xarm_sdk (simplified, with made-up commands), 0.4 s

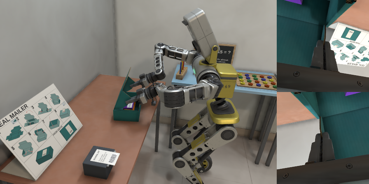R 509 -54 894, 90 0 -44, 0 100 0, 2. L 507 165 894, 90 1 -44, -2 100 0, 2. Base. Camera 337 1300 1565, 8 -88 -47, -100 -10 0
right.set_servo_cartesian([509.3, -53.6, 893.9, 179.9, 64.0, -179.9])
right.set_gripper_position(14)
left.set_servo_cartesian([507.1, 164.6, 893.7, -179.7, 63.8, -178.8])
left.set_gripper_position(14)
base.move(0.0, 0.0, 0.0)

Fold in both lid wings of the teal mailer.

right.set_servo_cartesian([498.3, -52.6, 876.7, 179.8, 73.5, -179.9])
right.set_gripper_position(0)
left.set_servo_cartesian([497.5, 163.8, 877.4, -180.3, 73.6, -179.7])
left.set_gripper_position(2)
base.move(0.0, -0.1, 0.0)
